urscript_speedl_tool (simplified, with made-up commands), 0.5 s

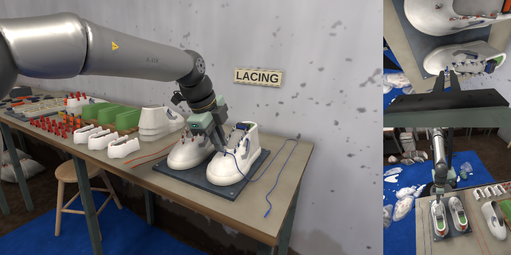R 77 263 555, 38 91 17, 52 -36 77, 12. Base. Camera 374, 0 36 93, 100 0 0

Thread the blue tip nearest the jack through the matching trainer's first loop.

speedl(in_tool([0.019, 0.001, 0.042, 0.00, -0.05, 0.00]), a=5)
rq_move(226)
set_base([0.000, 0.000, 0.000])
